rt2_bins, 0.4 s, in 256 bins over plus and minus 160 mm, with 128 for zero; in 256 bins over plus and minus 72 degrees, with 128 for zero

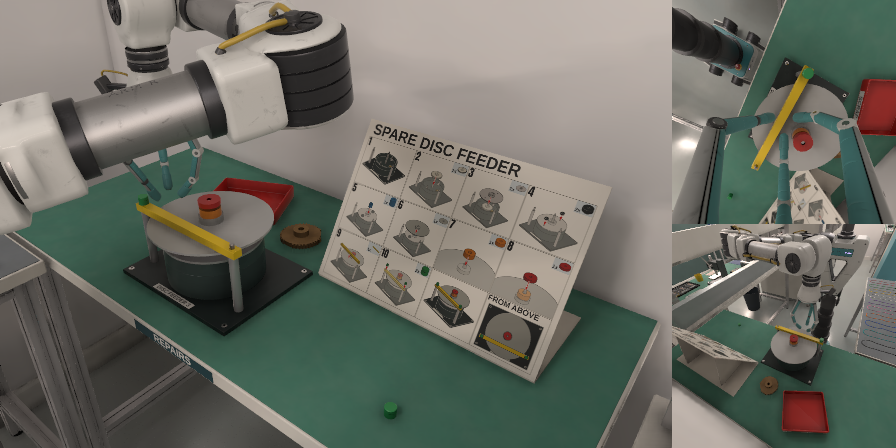R 424 -31 192, 0 1 -100, 100 -5 0, 31, tips 0 -22 200, 19 11 200, -19 11 199. Base. Camera -64 -774 627, 67 54 -51, 62 -78 0

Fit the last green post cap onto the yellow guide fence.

0 126 53 118 128 128 123 209 128 128 128 128 128 128 128 128 128 128 128 128
